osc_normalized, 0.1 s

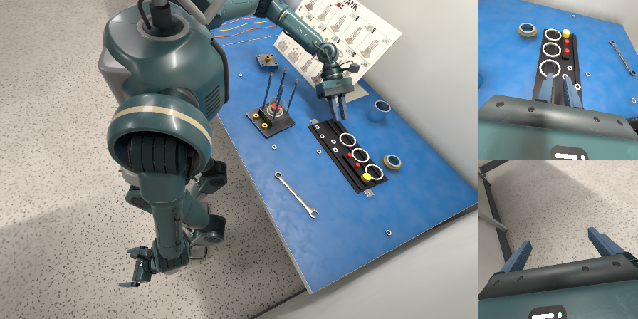R -183 -311 478, -82 -1 -57, -1 100 0, 110. L 540 94 968, 28 -77 -57, -94 -34 0, 21. Base. Camera 165 -491 1568, 6 55 -84, 100 2 9

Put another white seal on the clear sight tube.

[0.000, 0.000, 0.000, 0.000, 0.000, 0.000, -1.00, 0.046, -0.029, -0.028, -0.007, 0.001, 0.038, 0.62, 0.000, 0.000, 0.000]
